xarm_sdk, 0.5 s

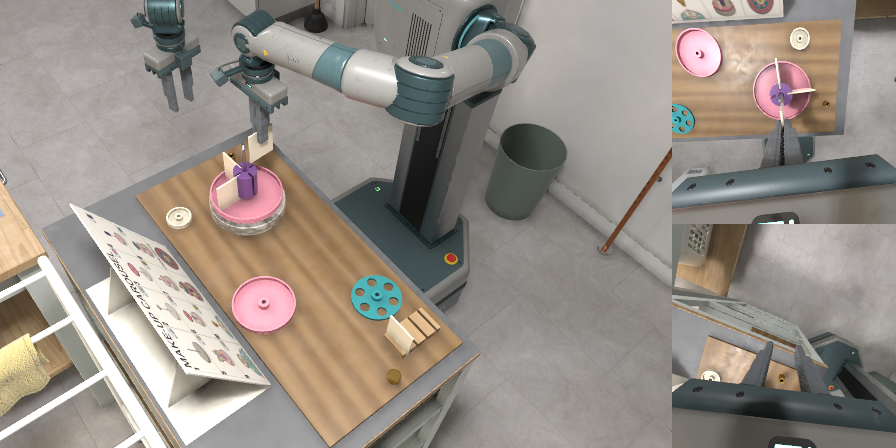R 627 -250 141, 0 0 -100, -96 -26 0, 40. L 577 26 217, 0 0 -100, 11 -99 0, 3. Base. Camera 1101 863 1175, -42 -45 -79, -78 62 6
right.set_servo_cartesian([626.9, -250.2, 141.0, 179.9, -0.1, -74.7])
right.set_gripper_position(266)
left.set_servo_cartesian([576.8, 25.9, 216.6, -180.0, -0.2, 6.1])
left.set_gripper_position(19)
base.move(0.0, 0.0, 0.0)

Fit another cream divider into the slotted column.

right.set_servo_cartesian([627.0, -250.0, 140.9, 179.8, -0.2, -74.7])
left.set_servo_cartesian([577.4, 25.6, 180.1, -180.1, -0.1, 6.0])
left.set_gripper_position(0)
